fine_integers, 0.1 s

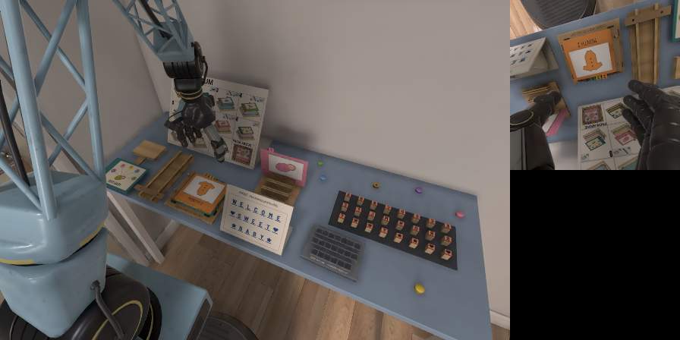R 578 107 992, 1 1 -100, 38 93 1, 112, tips 0 -73 176, 30 65 178, 0 62 178, -30 65 178. Base. Camera 51 -281 1540, 63 26 -73, 34 -94 -4
57790,10725,99224,6046,30772,110,11187,0,-7285,17608,3034,6545,17770,0,6232,17788,-3034,6522,17787,0,0,0

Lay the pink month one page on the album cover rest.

59777,8048,99711,10548,29595,8,9420,0,-6385,17608,3034,5345,17771,0,5132,17788,-3034,5422,17787,-21,0,-2
